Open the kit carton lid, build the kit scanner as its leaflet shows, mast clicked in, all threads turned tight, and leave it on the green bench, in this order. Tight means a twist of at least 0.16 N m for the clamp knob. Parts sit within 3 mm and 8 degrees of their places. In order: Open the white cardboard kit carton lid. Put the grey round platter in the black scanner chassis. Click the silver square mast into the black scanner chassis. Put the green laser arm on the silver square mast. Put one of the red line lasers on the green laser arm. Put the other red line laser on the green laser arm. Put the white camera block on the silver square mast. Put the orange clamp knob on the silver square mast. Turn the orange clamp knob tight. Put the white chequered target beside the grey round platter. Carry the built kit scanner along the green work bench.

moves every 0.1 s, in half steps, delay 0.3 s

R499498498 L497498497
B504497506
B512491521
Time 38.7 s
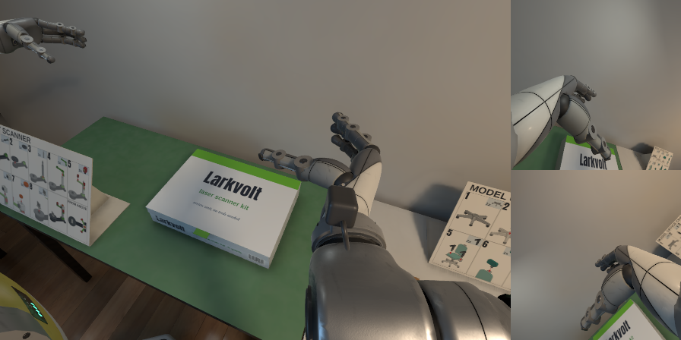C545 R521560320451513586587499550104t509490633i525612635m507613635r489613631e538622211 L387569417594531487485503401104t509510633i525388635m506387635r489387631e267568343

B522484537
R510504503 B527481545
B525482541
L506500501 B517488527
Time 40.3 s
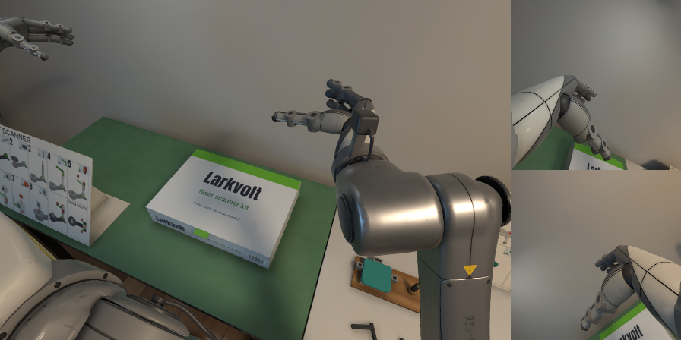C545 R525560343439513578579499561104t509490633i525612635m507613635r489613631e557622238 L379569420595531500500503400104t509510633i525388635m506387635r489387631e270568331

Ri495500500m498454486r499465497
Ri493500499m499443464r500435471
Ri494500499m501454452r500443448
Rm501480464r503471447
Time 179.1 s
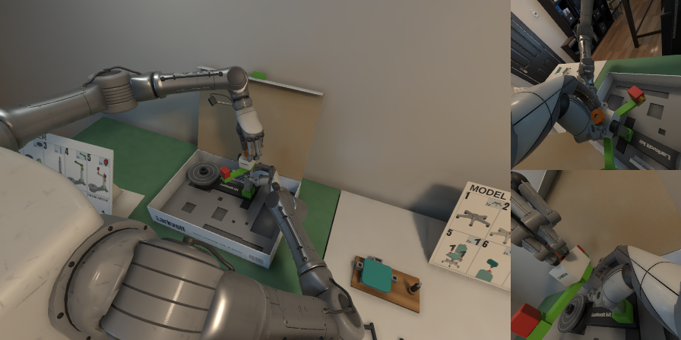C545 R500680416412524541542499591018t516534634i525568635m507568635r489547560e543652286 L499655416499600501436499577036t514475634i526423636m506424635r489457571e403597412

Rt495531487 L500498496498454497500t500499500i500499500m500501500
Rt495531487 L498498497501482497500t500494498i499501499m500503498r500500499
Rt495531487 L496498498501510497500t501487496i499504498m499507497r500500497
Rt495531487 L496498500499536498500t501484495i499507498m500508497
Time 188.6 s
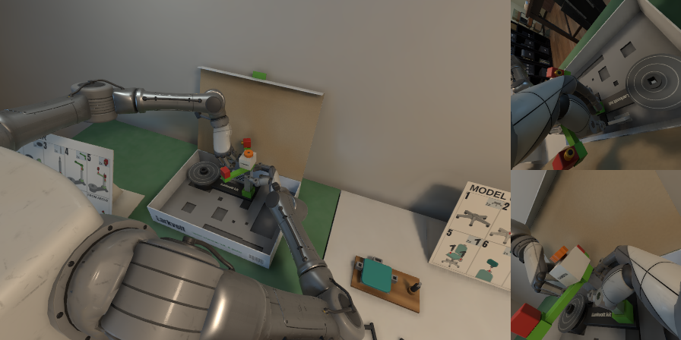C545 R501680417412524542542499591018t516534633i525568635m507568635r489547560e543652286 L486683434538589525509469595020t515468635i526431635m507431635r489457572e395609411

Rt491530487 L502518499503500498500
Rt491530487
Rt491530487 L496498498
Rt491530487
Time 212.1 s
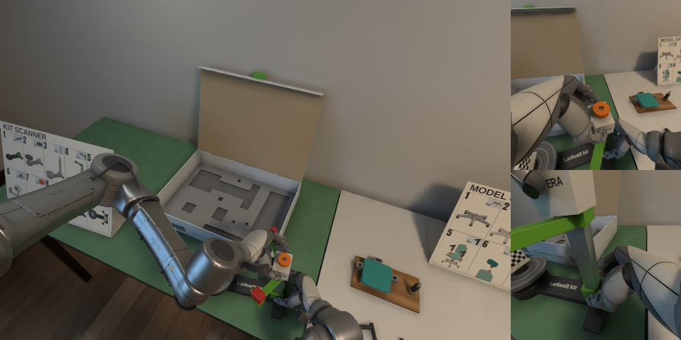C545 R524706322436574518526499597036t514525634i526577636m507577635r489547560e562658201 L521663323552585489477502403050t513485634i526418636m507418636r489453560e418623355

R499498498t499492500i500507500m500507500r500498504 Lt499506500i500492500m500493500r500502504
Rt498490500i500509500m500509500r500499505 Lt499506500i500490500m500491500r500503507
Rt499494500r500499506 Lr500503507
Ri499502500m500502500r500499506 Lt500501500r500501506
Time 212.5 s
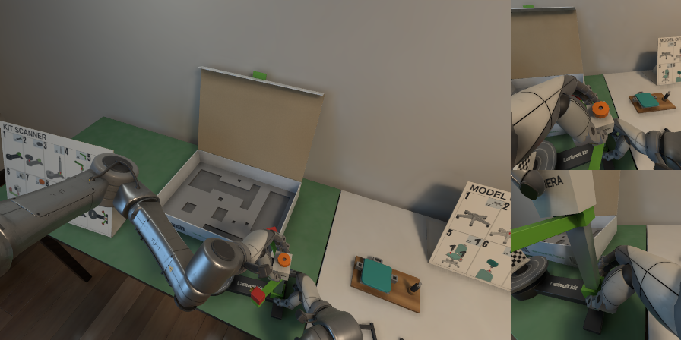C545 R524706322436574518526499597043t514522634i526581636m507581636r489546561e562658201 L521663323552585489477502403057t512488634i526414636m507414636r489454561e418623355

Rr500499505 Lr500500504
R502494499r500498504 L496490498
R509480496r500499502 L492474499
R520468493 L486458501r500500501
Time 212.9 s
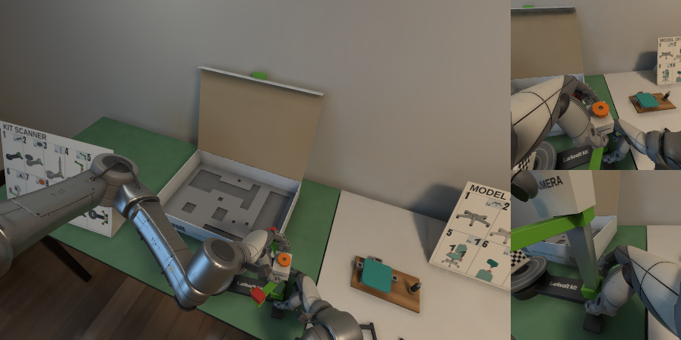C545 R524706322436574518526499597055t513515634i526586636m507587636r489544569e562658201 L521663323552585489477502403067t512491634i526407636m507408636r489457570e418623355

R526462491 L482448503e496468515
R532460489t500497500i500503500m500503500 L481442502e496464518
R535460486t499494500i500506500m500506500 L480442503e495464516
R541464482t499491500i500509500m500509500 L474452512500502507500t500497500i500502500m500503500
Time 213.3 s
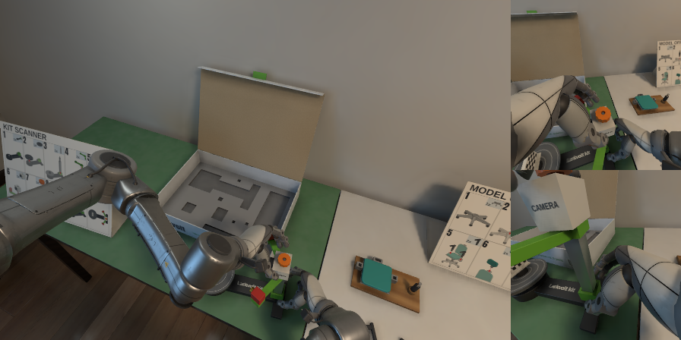C545 R529701321436574518526499597055t513516634i525586636m507586636r489543571e566654200 L519655323552585489477502403067t512491634i526407636m507408636r489457571e417619357

R554466472t498491500i500509500m500509500 L460470530502504516500t501494500i500505500m500507500
R566468461 L444488552505508526500t501491500i500509500m500510500
R574468455 L430506570505512536500t502489500i500510500m500511500e433426528
R572470456 L420516577507514542500t502490500i500511499m500511499e431418524
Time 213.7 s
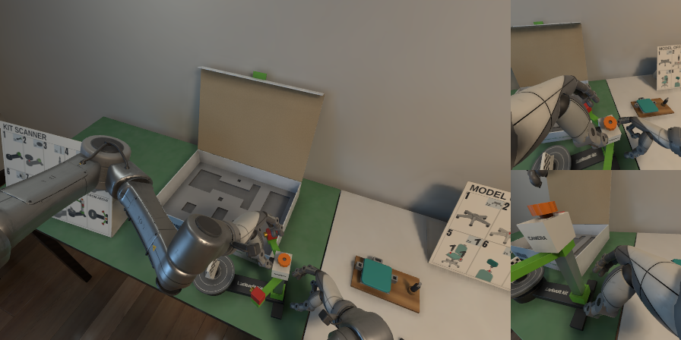C545 R539693317436574518526499597072t511507634i525595636m507595636r489543571e575645196 L513646327547587489475501403062t512488634i526409636m507411636r489457571e414611361

R562472463 L414520579506514545500t501491500i500506500m500506500e435426516
R550476470 L412520576506514545500t500498500i500506500m500504500e440434510
R536482478 L408520571506514545500t500498500e451442504
R522488486 L406522565508516547500t500495499i499504499m499504499e457446502
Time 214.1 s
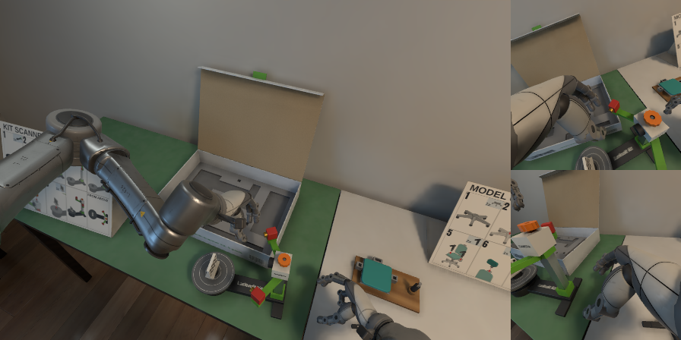C545 R554687308436574518526499597078t511504634i525598636m507598636r489543571e585629188 L496650343519598490466497406037t514476634i526422635m507424635r489457571e399595366

L402524559508516547500t500501500i500501500m499500500
L401522554508514544500t500501500m499500500
L397524550508514544500t500501500m500499500
L398526547508514547500t500499500e478476497
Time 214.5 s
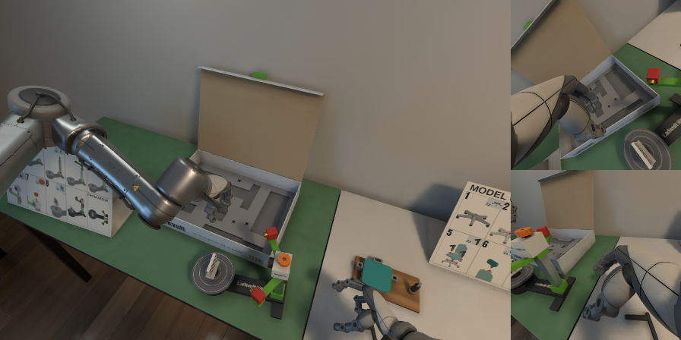C545 R560685305436574518526499597078t511504634i525598636m507598636r489543571e588622186 L472655359480598496457487411031t515474634i526426635m506426635r489457571e388584366

L395528546508514547500e480480497
L396528545508514547500e482490496
L395526544509516546500e479496496
L394528542508516544500e479500496
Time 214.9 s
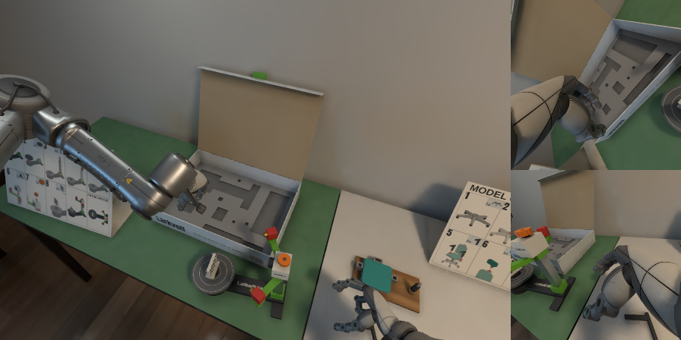C545 R560685305436574518526499597078t511504634i525598636m507598636r489543571e588622186 L451660369452588503454478414032t515474634i526425636m506426635r489457571e381579365

L393530540506514545500e482508496
R499496498502500499500 L394528542508514547500e488508497
L393530540509514546500e486512495
L399528538508514541500e484514495
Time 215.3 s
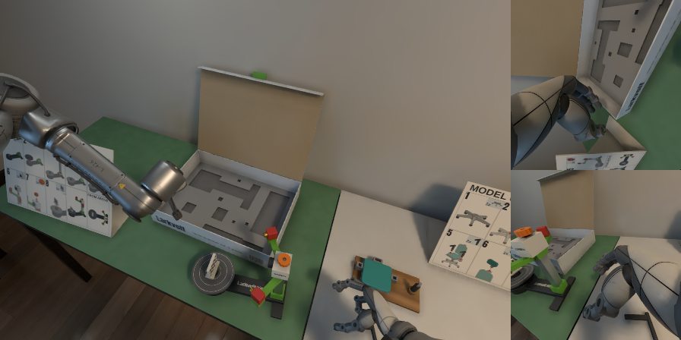C545 R560685305436574518526499597078t511504634i525598636m507598636r489543571e588622186 L427666379426566514454466418032t515474634i526425636m506426635r489457571e376579363

L412524533506514535500e486514495
L429520526504510529500e496514498
L450512517503506520500
L469510508502504513500
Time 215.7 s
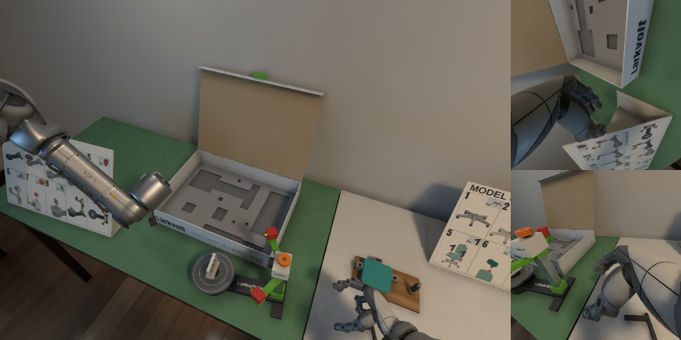C545 R560685305436574518526498597078t511504634i525598636m507598636r489543571e588622186 L405671388412540525458456421032t515474634i526425636m506426635r489457571e372581362

L485504504
hold
hold
hold
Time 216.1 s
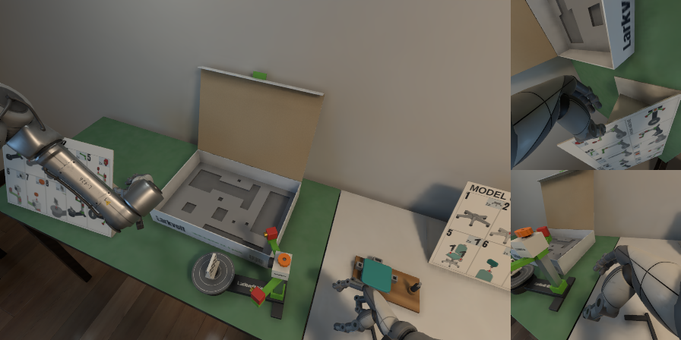C545 R560685305436574518526498597078t511504634i525598636m507598636r489543571e588622186 L398673391409529529460453421032t515474634i526425636m506426635r489457571e371583362

hold
hold
L500498497
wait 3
L486502501t500498500i500503500m500502500
L471506504500502500500t501496500i500506500m500504500
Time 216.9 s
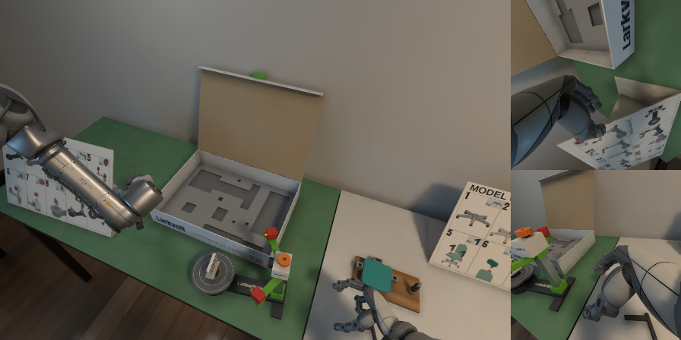C545 R560685305436574518526498597078t511504634i525598636m507598636r489543571e588622186 L398673391409529529460453421032t515474634i526425636m506426635r489457571e371583362

L463506508m500504500
L462506506t500497501i499504500m500504501
L462506506t500497501
L463506508t500501500m501500500
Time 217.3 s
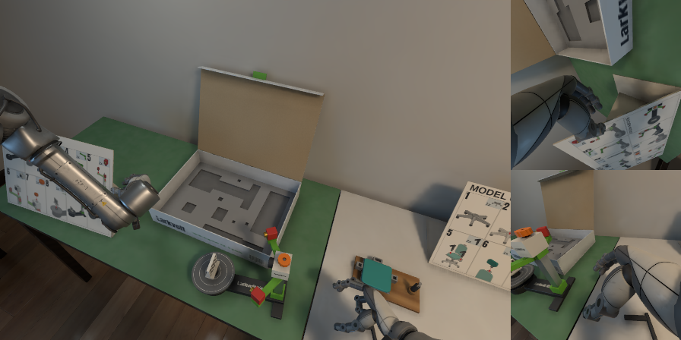C545 R560685305436574518526498597078t511504634i525598636m507598636r489543571e588622186 L393674392409529529460453421024t515470634i526430636m506429635r489457571e368582361

L468504507t500495498i500503499m500503498r500500499
L472502503t500498500i500501500m500501500r500500501
L484502499m500501500r500500501
L494500499r500500501
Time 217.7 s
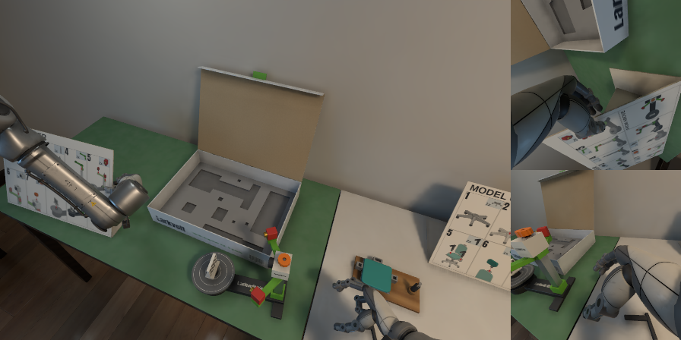C545 R560685305436574518526498597078t511504634i525598636m507598636r489543571e588622186 L386675394409529529460453421020t515468634i525433635m507431635r489457571e362582358

Li500499500
Lt500498500i500502500m500502500r500500499
Lt501494500i500505500m500505500
hold
Lt501494500i500506500m500505500
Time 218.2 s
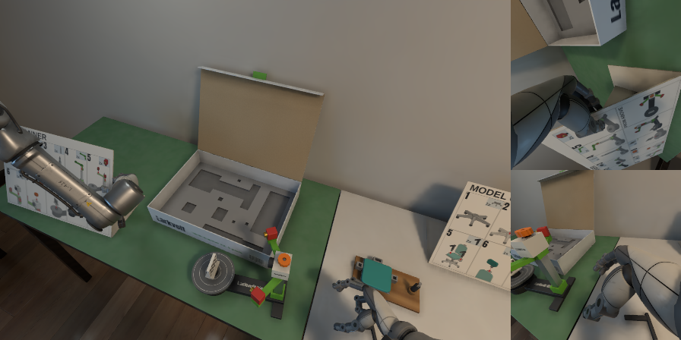C545 R560685305436574518526498597078t511504634i525598636m507598636r489543571e588622186 L384676394409529529460453421018t516467635i525433636m507433635r489457572e361581358

Lt501495500i500506500m500505500
Lt501495500i500506500m500505500
L498500497t500500499i500505500m500505500
L490500493500502500500t500496498i500502499m500500499
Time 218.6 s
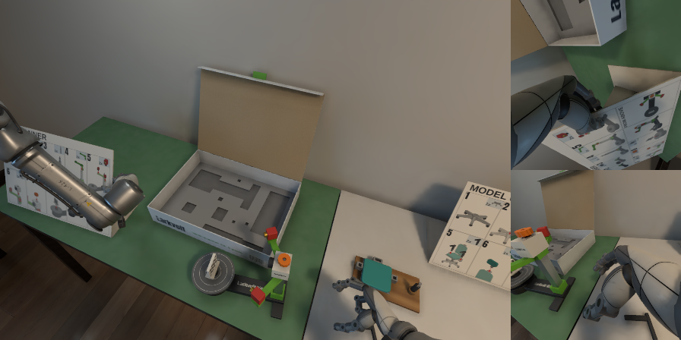C545 R560685305436574518526498597078t511504634i525598636m507598636r489543571e588622186 L384676394409529529460453421005t517460635i525439636m507438635r489457571e361581358

L483500488t501491497i499503498m500502498r500500499
L478498484502504499500t501486496i499505497m499503497r500500497e476502488
L478498484t501487496i498507497m499505498r500500497e471510484
L475500484500504500500t501488496r500500497e479504488
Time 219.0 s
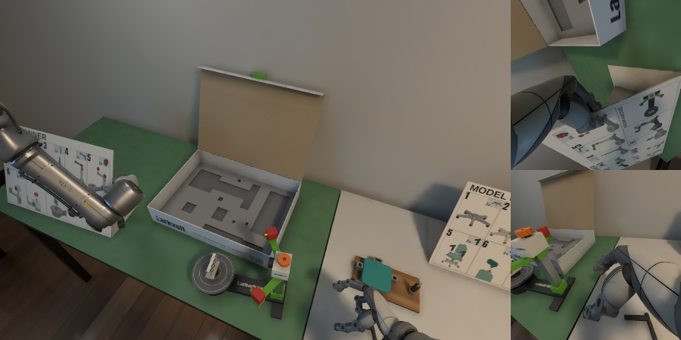C545 R560685305436574518526498597078t511504634i525598636m507598636r489543571e588622186 L383676393409529530459453422000t517459634i526443636m507442635r489457571e360581357

L478500484t501489496r500500497e483500490
L479498486500504500500t501489496r500500497e483496490
L478500487t500489496r500500497
L476500485500504500500t500489496r500499497
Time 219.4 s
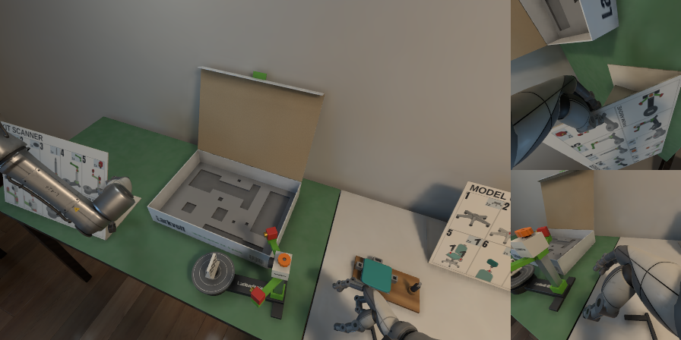C545 R560685305436575518526498597078t511504634i525598636m507598636r489543571e588622186 L378676390410529533456454423000t517457634i525442635m506442635r489457567e354582354

L478498484t500489496r500499497e475506484
L478498484500502500500t500489496r500499497
L479500486501502502500t500489496r500499498
L487500492t500489496
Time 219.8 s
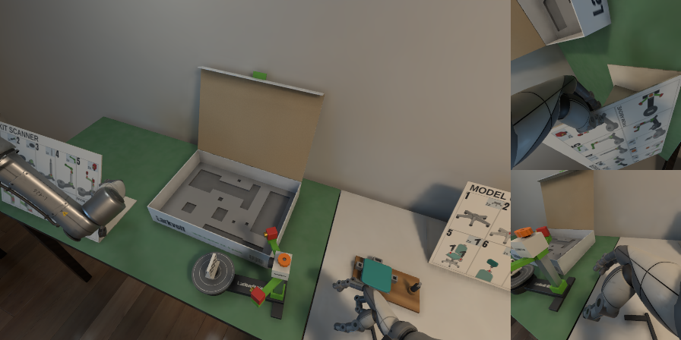C545 R560685305436574518526498597078t511504634i525598636m507598636r489543571e588622186 L374676387411529535454454424000t517457634i525442635m506442635r489456563e349581351

L495498496500502500500t500489496r500498499
L499498498t500489496
Lt500489496
Lt500492497i499506498m500504498
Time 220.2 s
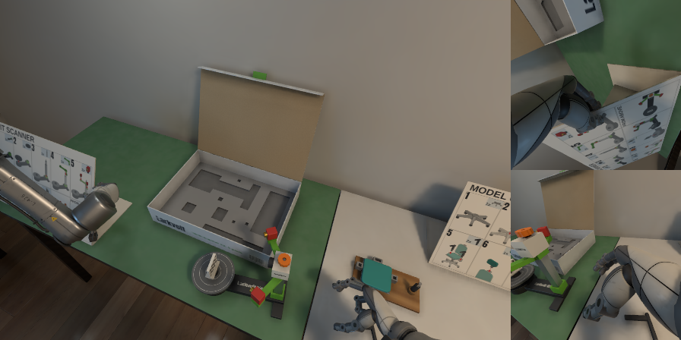C545 R560685305436574518526498597078t511504634i525598636m507598636r489543571e588622186 L371676385411529536454454424000t517457634i525442635m506442635r489455561e347581349

Lt500497499i500502499m500501499
Lt500501500i500499500m500499500
hold
Li500499500m500499500
Lt500501500i500499500m500499500
Lt500503500i500497500m500497500
Lt499507500i500492500m500493500r500502503
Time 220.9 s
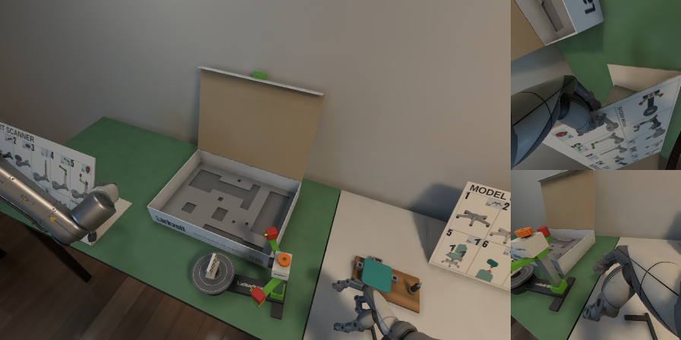C545 R560685305436575518526498597078t511504634i525598636m507598636r489543571e588622186 L371676385412529537453454425002t517459634i526441636m506440635r489453560e347581349

Lt499508500i500491500m500492500r500501505
Li500494500r500501506
Lr500501506
Lr500501505
L502498499t500501500i500498500m500498500r500501504
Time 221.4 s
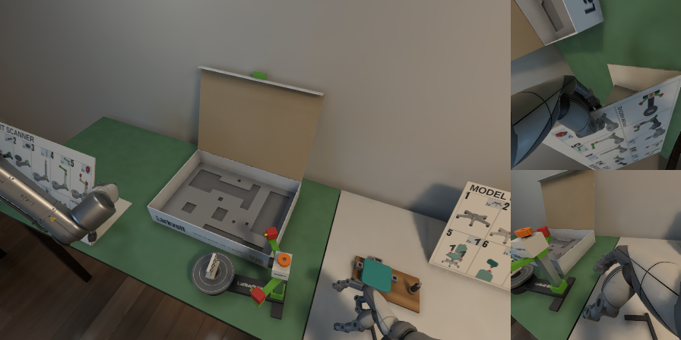C545 R560685305436575518526498597078t511504634i525598636m507598636r489543571e588622186 L371676385412529537453454425018t516467634i526432635m506432635r489455565e347581349

L514496495t499505500i500495500m500495500
L529492488t499507500i500493500m500493500
L539488486i500494500
L544488485
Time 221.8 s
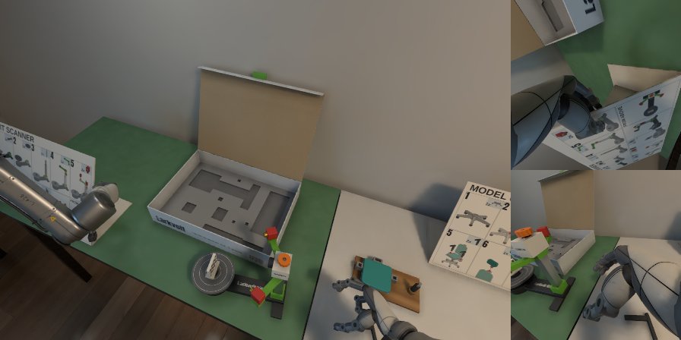C545 R560685305436575518526498597078t511504634i525598636m507598636r489543571e588622186 L372675385412529537453454425023t515469634i526430635m506430635r489456571e347582350

L548488487
L552488489
L563484490
L574482492
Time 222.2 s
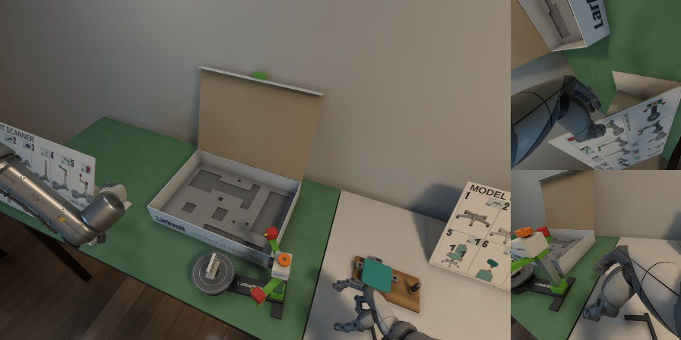C545 R560685305436575518526498597078t511504634i525598636m507598636r489543571e588622186 L382673383412529537453454425034t514474634i526424635m506424635r489456571e352584353

L574484495
L564486495e555512524
L545488496e543506518
L529490496e528502511
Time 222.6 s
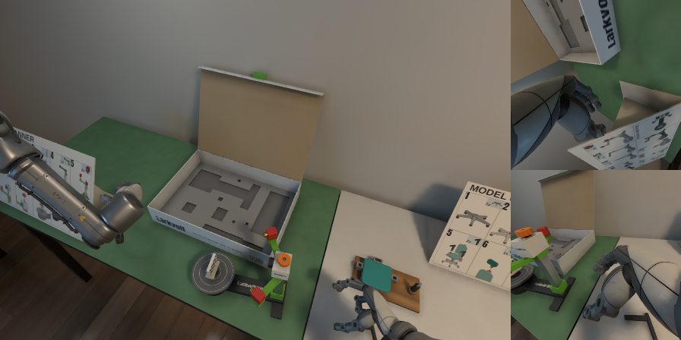C545 R560685305436575518526498597078t511504634i525598636m507598636r489543571e588622186 L397670381412529537453454425034t514474634i526424635m506424635r489456571e362588358

L513494498
hold
L497500500
hold
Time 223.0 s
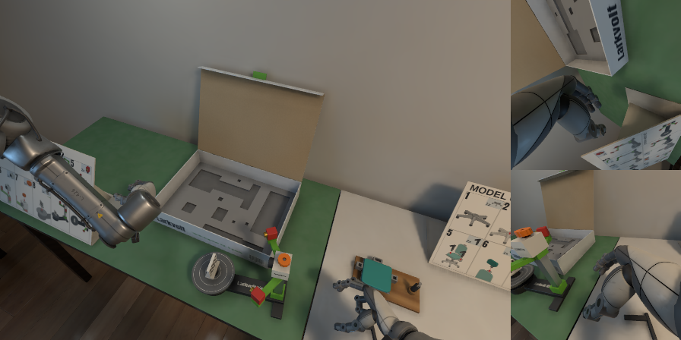C545 R560685305436574518526498597078t511504634i525598636m507598636r489543571e588622186 L404668381412529537453454425034t514474634i526424635m506424635r489456571e368588360

hold
hold
hold
hold
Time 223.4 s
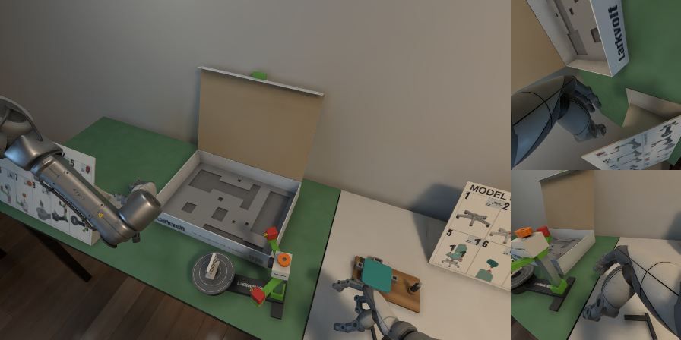C545 R560685305436574518526498597078t511504634i525598636m507598636r489543571e588622186 L404668381412529537453454425034t514474634i526424635m506424635r489456571e368588360

hold
hold
hold
hold
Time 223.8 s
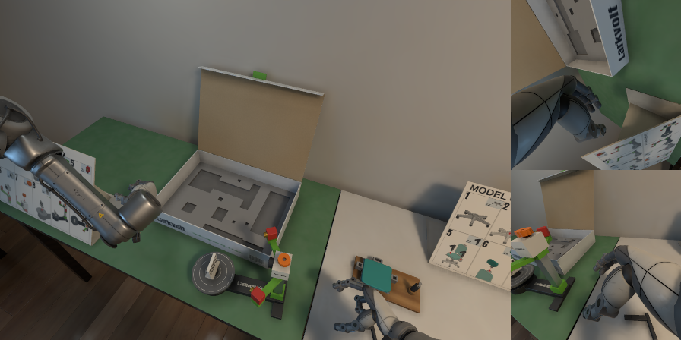C545 R560685305436574518526498597078t511504634i525598636m507598636r489543571e588622186 L404668381412529537453454425034t514474634i526424635m506424635r489456571e368588360

done
